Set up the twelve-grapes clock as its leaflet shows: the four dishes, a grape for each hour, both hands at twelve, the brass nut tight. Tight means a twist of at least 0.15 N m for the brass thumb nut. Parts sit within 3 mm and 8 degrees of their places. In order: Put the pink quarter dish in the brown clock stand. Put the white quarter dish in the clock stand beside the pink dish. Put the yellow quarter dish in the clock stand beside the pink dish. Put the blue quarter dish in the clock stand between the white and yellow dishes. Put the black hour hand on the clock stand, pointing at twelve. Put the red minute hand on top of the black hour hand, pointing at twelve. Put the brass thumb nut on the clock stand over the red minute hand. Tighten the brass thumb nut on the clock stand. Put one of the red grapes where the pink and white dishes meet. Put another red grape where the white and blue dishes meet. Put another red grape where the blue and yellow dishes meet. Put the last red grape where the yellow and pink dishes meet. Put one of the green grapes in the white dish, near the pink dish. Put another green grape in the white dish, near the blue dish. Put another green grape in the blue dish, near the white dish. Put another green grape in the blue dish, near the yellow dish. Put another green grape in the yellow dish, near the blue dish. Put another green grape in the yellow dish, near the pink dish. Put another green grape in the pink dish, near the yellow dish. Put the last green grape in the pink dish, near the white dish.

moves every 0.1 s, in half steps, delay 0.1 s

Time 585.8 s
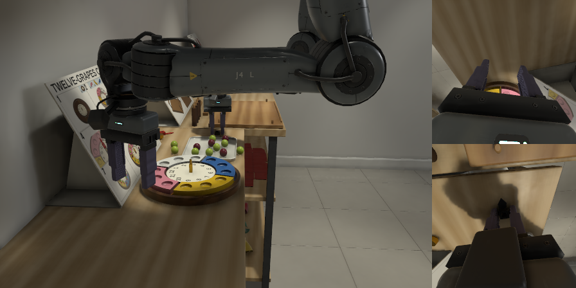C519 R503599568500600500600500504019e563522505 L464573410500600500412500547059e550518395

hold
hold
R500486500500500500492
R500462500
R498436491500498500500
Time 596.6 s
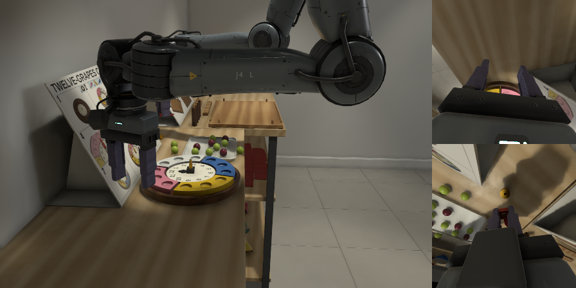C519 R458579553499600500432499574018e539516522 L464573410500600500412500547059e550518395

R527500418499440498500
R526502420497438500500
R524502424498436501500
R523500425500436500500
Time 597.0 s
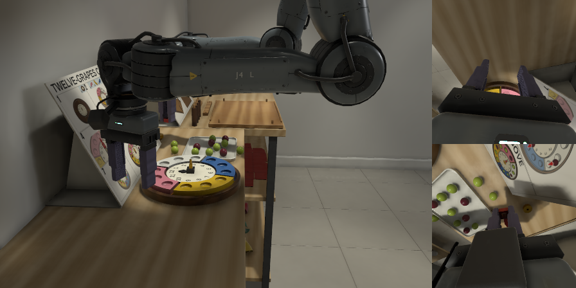C519 R464579535500600500407500536018e546519513 L464573410500600500412500547059e550518395

R524500427499436498500
R522500428499434498500
R522500428500434500500
R524502429500434500500
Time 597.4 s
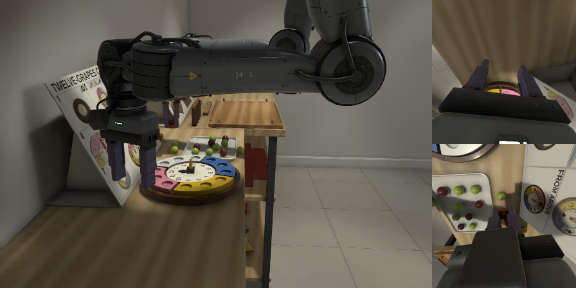C519 R469579519500600500401500486018e550521506 L464573410500600500412500547059e550518395

R524502429499434498500
R522500428499436498500
R524500427500436500500e524502479
R524500427500436500500e528502484
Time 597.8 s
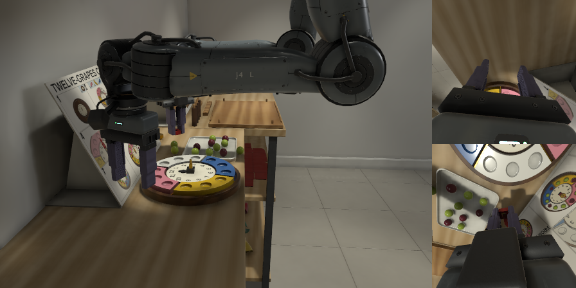C519 R474579503500600500420500440018e553521501 L464573410500600500412500547059e550518395

R526502425499438498500e525502486
R523500422499440498500e522500489
R527500418500440500500
R527500418498444501500
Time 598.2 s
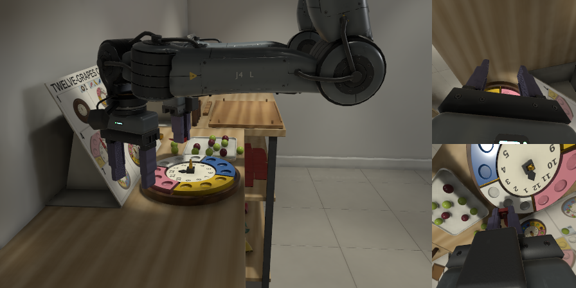C519 R480579486501600500457501410018e559522498 L464572410500600500412500547059e550518395

R526504420497452500500e510502497
R524506424499460498500
R517510446500474500500
R508512472500488500500
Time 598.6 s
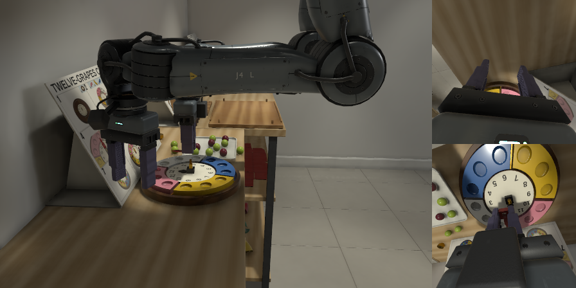C519 R485580469500600500490500400018e561522498 L464573410500600500412500547059e550519395

R505510490500496500500
R502504496
hold
hold
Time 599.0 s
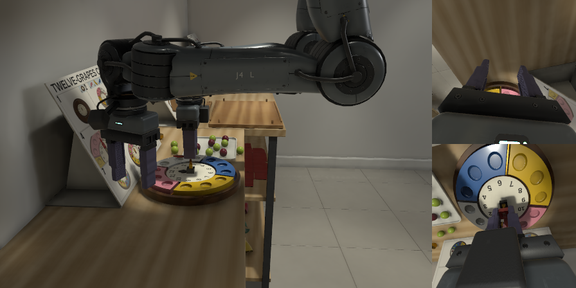C519 R486582467500600501494501400018e560522500 L464573410500600500412500547059e550519395

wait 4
R500500503
hold
hold
hold
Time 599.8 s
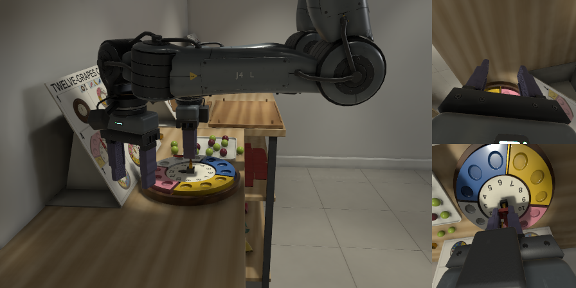C519 R486582467500600500493500400018e560522500 L464573410500600500412500547059e550519395

R500508500
R502516499
R502520499
R500520500
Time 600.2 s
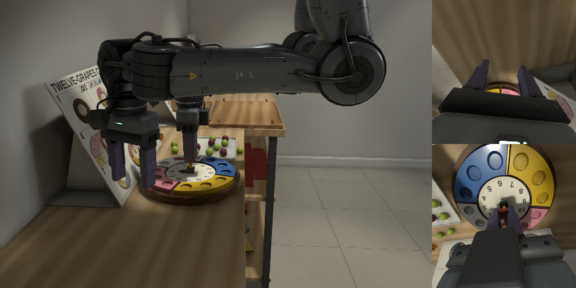C519 R486584467500600501493501400018e559522503 L464573410500600500412500547059e550519395

R498514501
R501508502
hold
hold
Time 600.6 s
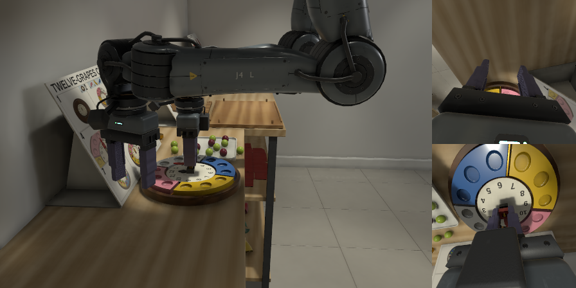C519 R486587467500600500493500400018e557522507 L464573410500600500412500547059e550519395

R500500500
hold
R500502500
R500510500
R500516500
R500512500
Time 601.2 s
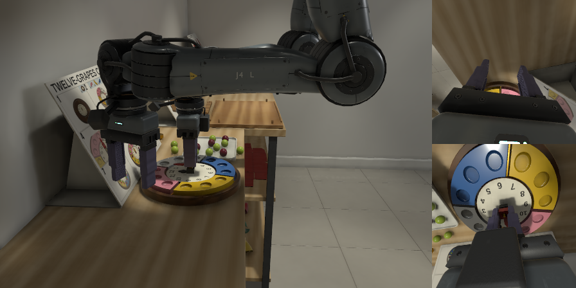C519 R486588467500600501493501400018e556522508 L464573410500600500412500547059e550519395

hold
hold
R500502500499500498526
hold
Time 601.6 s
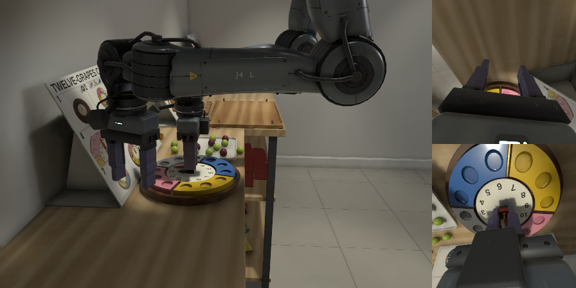C519 R486589467500600500493500400018e555522510 L464573410500600500412500547059e550519395

hold
hold
hold
hold
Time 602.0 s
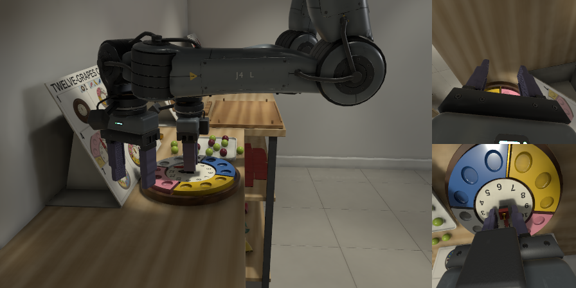C519 R486589467501600500493500400038e555522509 L464573410500600500412500547059e550519395

hold
hold
Re508502501
Re518502500
Re524502498
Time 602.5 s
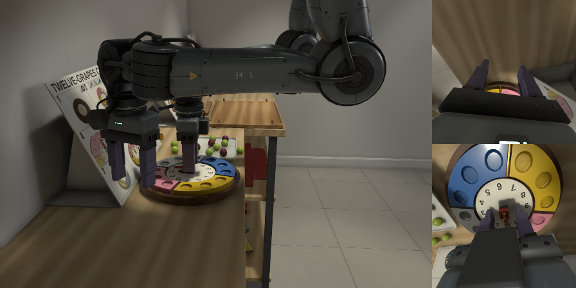C519 R486589467501600500494500400044e556522509 L464572410500600500412500547059e550519395

Re531502497
Re526502499
Re520504501
R500498500
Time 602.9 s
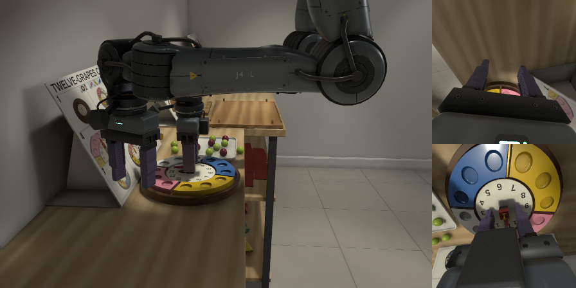C519 R486589467501600500493500400044e561522508 L464573410500600500412500547059e550518395

R500476500e521502490
R498446501e527502477
R495422515498504501500e526500462
R484410537501510502500e518498453
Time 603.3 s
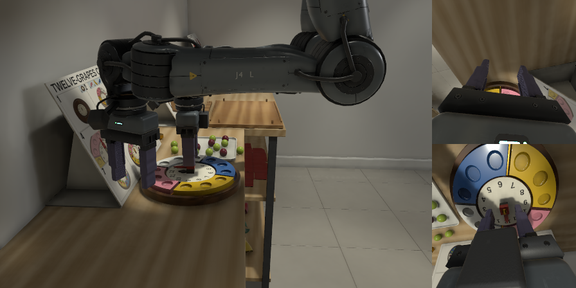C519 R486583467501600500493500400044e566522505 L464573410500600500412500547059e550518395

R475432566503522500500
R468468588502536499500
R464490599500546500500
R463498598500550500500
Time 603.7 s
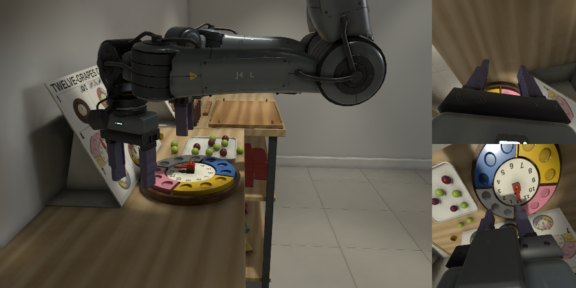C519 R481570481500600500477500403044e568522497 L464573410500600500412500547059e550519395

R463500592500552500500
R465500591503556500500
R466500590503558500500
R468500588500558500500
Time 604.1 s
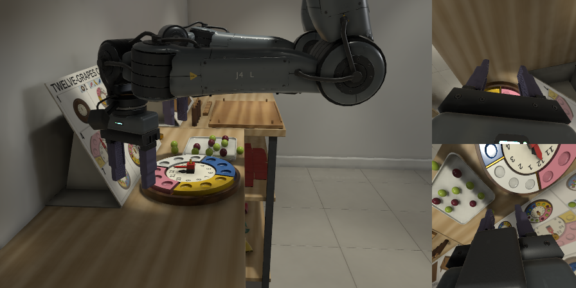C519 R473569501500600499441500420044e562522499 L464573410500600500412500547059e550518395

R466500587500558500500
R466500587503558500500
R466498590503556500500
R466498590500556500500
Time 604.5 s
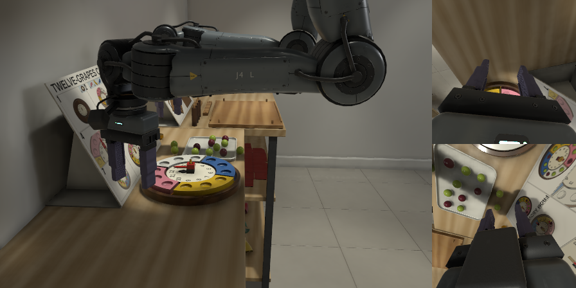C519 R466569521500600500411500454044e554521504 L464573410500600500412500547059e550518395

R466500590500554500500
R466502592501552502500
R466516592503548500500
R468536586502544499500
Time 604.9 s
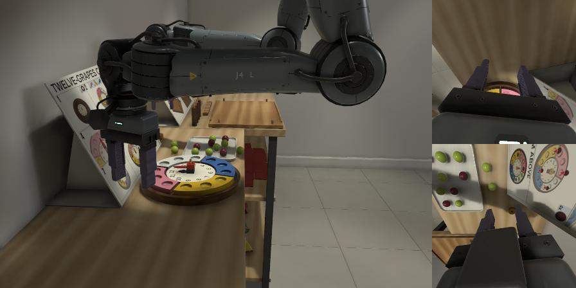C519 R459570541500600499400500493044e544519512 L464573410500600500412500547059e550518395

R478564561501534502500
R489586530501522502500
R498580507
R500554500501502502500
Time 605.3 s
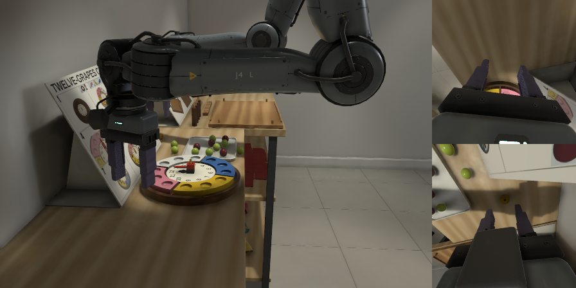C519 R454583555501600499402501520044e536516520 L464573410500600500412500547059e550519395

R499528498
R502512499
hold
R502500499
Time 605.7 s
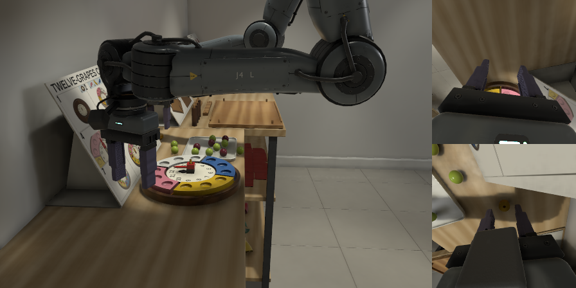C519 R454590555500600500402500521044e535515521 L464573410500600500412500547059e550518395

hold
hold
R499512498500514500500
R497524500500526500500
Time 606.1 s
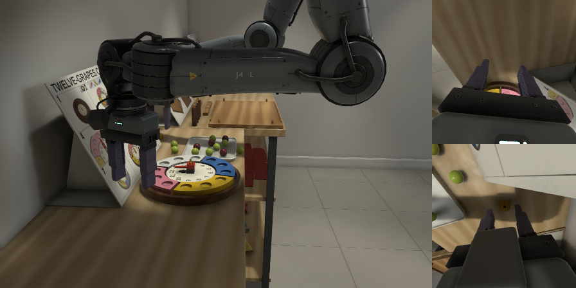C519 R454590555500600500403500522044e535515520 L464573410500600500412500547059e550519395

R497530500500528500500
R498530501500524500500
R500526500500514500500
R500522500
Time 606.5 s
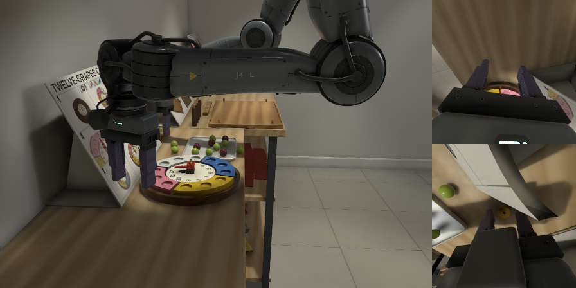C519 R453597555500600500409500540044e533514520 L464573410500600500412500547059e550519395

hold
hold
R500500500
hold
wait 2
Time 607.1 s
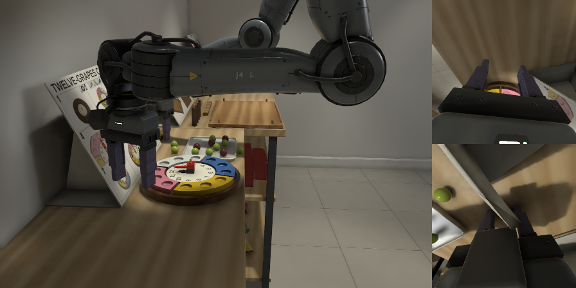C519 R453599555500600500409500541044e532514521 L464573410500600500412500547059e550519395

R500500500500500500476
hold
hold
hold
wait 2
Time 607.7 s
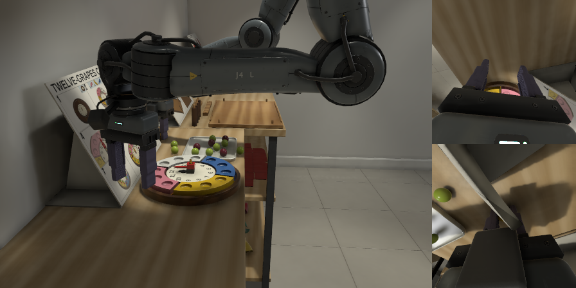C519 R453599555500600500409500541026e532514521 L464573410500600500412500547059e550519395

R500486500
R500464500500500500492
R503436495
R511408485
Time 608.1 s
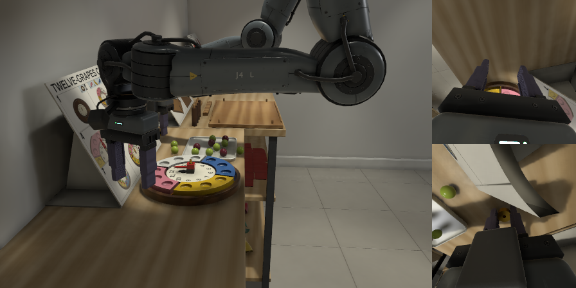C519 R454594555500600500409500541026e533515520 L464573410500600500412500547059e550519395

R525406468500488500500
R541428449499468498500
R552458437499450498500
R553480433499440498500
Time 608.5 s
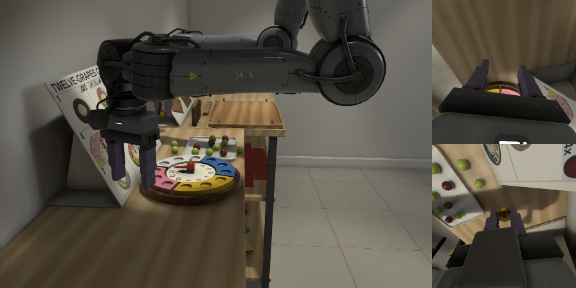C519 R460576546500600500403500526026e543519515 L464573410500600500412500547059e550519395

R552492434499436498500
R549498437500434500500e557510472
R546500440500430500500e557506475
R544502441500428500500
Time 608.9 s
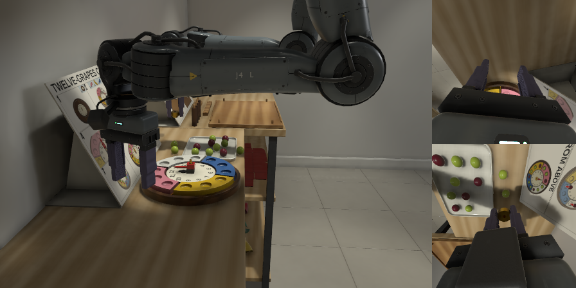C519 R471574532500600500403500476026e557522507 L464573410500600500412500547059e550519395

R539500441500428500500
R534500439499428498500
R529500436499428498500
R525500434500428500500
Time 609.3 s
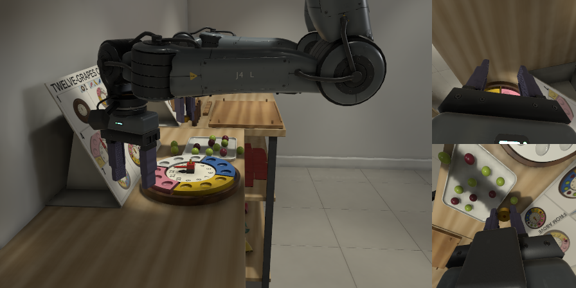C519 R480574519500600500430500428026e567522502 L464573410500600500412500547059e550518395

R522500434500428500500
R518500435499428498500
R512500431499430498500
R507500428497430500500
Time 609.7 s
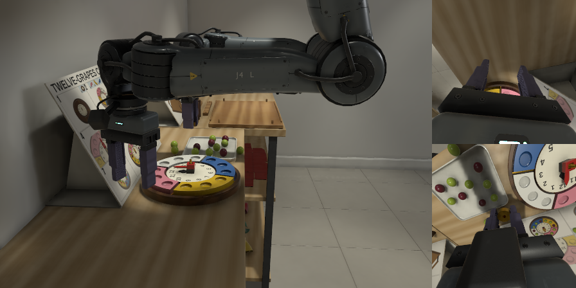C519 R484574504500600501479501402026e571522499 L464573410500600500412500547059e550518395

R507500428497430500500
R504500425500430500500
R503502421500432500500
R503504418499436498500
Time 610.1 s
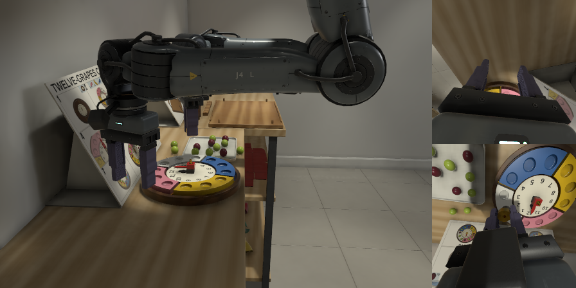C519 R485574487500600501532501405026e571522497 L464573410500600500412500547059e550518395

R503508418499442498500
R503518421500450500500
R503528439498464501500e468502512
R502532469498482501500
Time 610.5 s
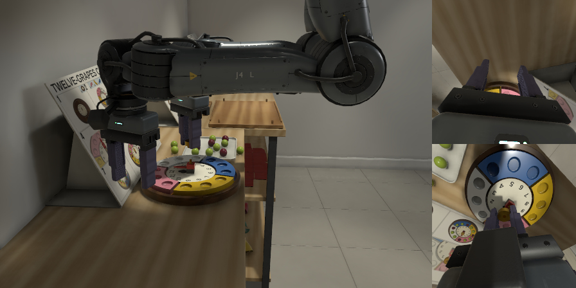C519 R486577470500600501568501427026e566522497 L464573410500600500412500547059e550518395

R501526492
R500512500
hold
hold
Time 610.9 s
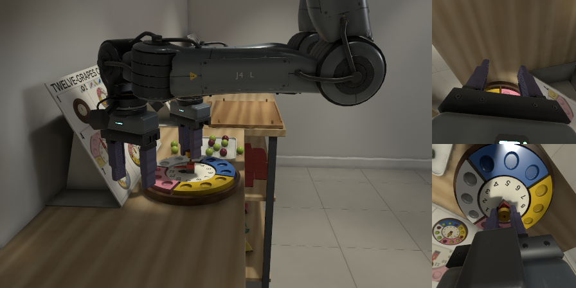C519 R486582467500600500571500430026e562522501 L464573410500600500412500547059e550519395

hold
R500506500
R500514500
R500516503
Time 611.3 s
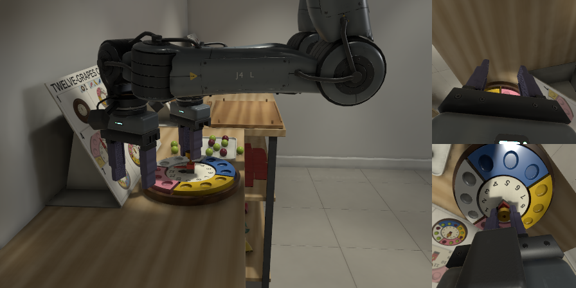C519 R486583467500600500571500430026e562522502 L464573410500600500412500547059e550519395

R500514500
R500508500
hold
hold
R500502500500548500500
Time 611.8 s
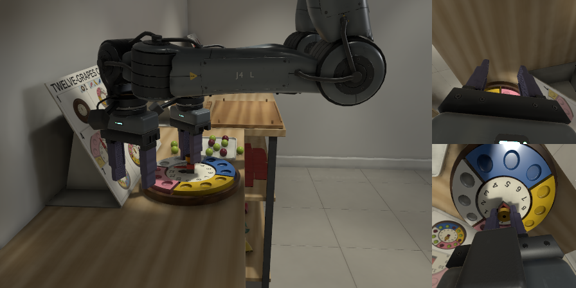C519 R486585467500600500571500430026e560522505 L464573410500600500412500547059e550519395

R500502500500596500500
R500502500500614500500
R500502500499616498500
R500502500500614500500
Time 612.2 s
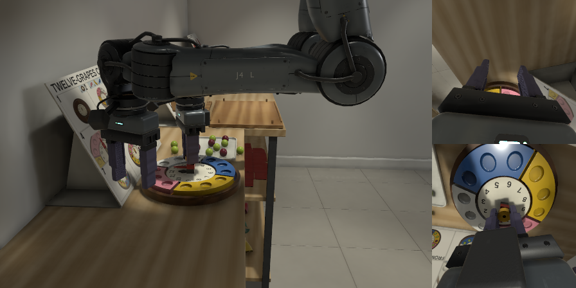C519 R486585467500600500522500402026e563522505 L464573410500600500412500547059e550519395

R500502500500614500500
R500502500500616500500
R500502500500616500500
R500502500500614500500
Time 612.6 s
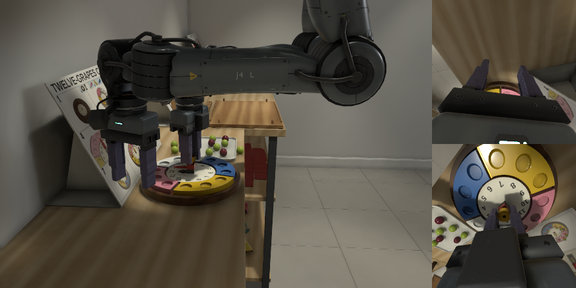C519 R486585467500600500439500420026e566522507 L464573410500600500412500547059e550519395

R500502500500614500500
R500502500500614500500
R500502500500614500500
R500502500500616500500
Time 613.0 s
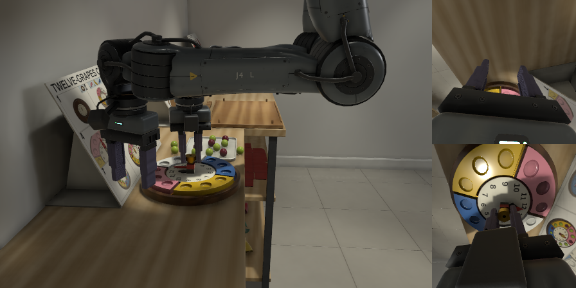C519 R486585467500600500400500494026e567522507 L464573410500600500412500547059e550519395

R500502500500616500500
R500502500500614500500
R500502500500614500500
R500502500500614500500e484500485
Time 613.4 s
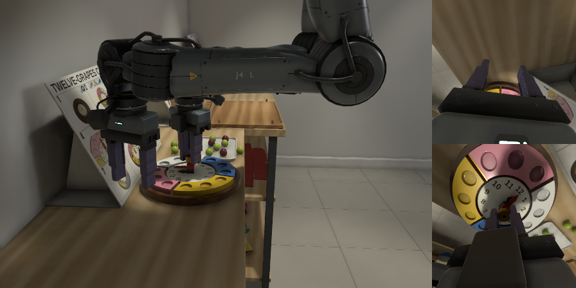C519 R486585467500600500431500573026e566522507 L464573410500600500412500547059e550519395

R498502501500614500500
R500502500500616500500
R500502500500614500500
R500502500500614500500
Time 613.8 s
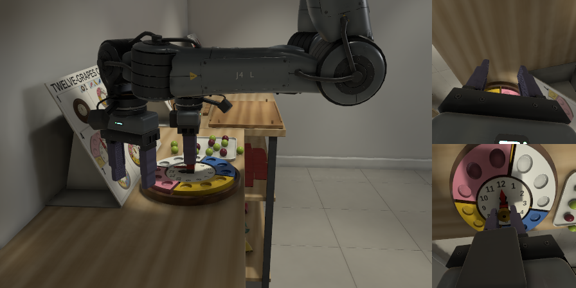C519 R486585467500600500512500599026e562522504 L464573410500600500412500547059e550518395

R500502500500614500500
R500502500500614500500e490498482
R500502500500614500500e498500494
R500502500500616500500e502500499
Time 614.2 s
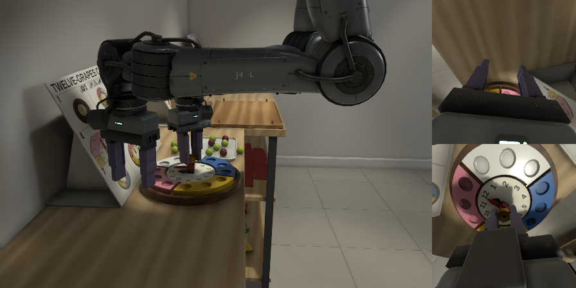C519 R486585467500600500583500556026e559522500 L464573410500600500412500547059e550518395

R500502500500614500500e503500500
R500500500500614500500e502500499
R500500500500614500500e502500499
R500500500500614500500e500498497
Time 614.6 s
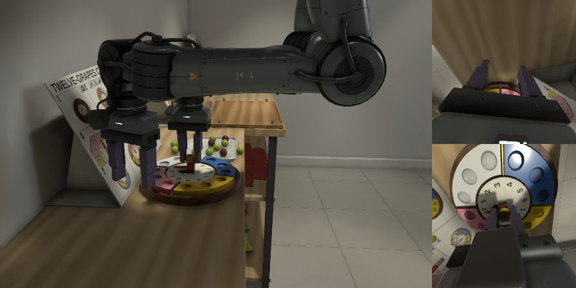C519 R486585467500600500596500472026e559522500 L464573410500600500412500547059e550519395

R500500500500614500500e500500500
R500500500500614500500e500500500
R500500500500606500500e499500498
R500500500500566500500
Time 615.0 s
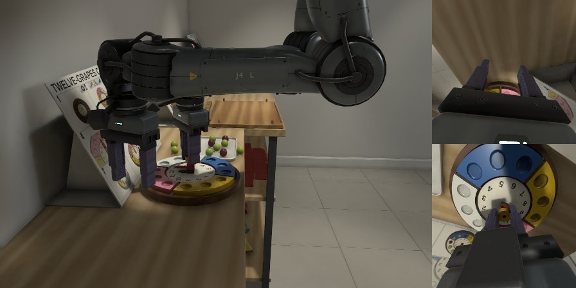C519 R486585467500600500541500409026e559522500 L464573410500600500412500547059e550519395

hold
hold
R500502500500500500515
R500502500500500500508
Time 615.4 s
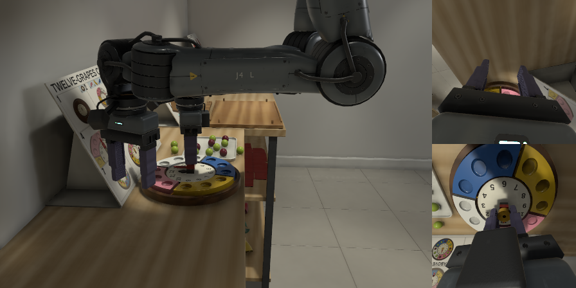C519 R486585467500600500513500401026e559522499 L464573410500600500412500547059e550519395

hold
hold
R500498500500492500500
R500498500500452500500
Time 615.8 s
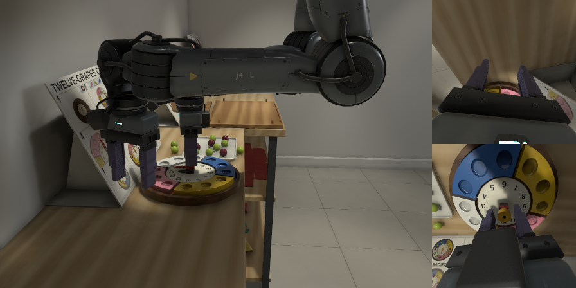C519 R486585467500600500513500401041e559522499 L464573410500600500412500547059e550519395

R498500501500406500500
R501502502500386500500
R500500500500384500500
R500500500500384500500
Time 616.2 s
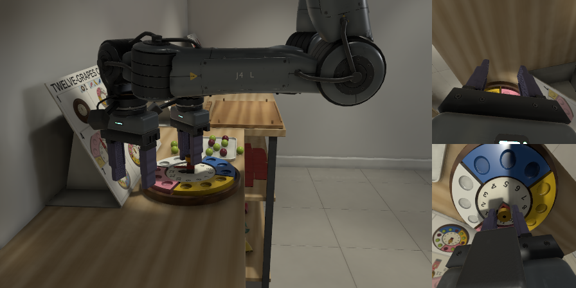C519 R486585467500600500574500433034e561522503 L464573410500600500412500547059e550519395

R500498500500386500500
R500500500499386498500
R500500500497384500500
R500500500498384501500
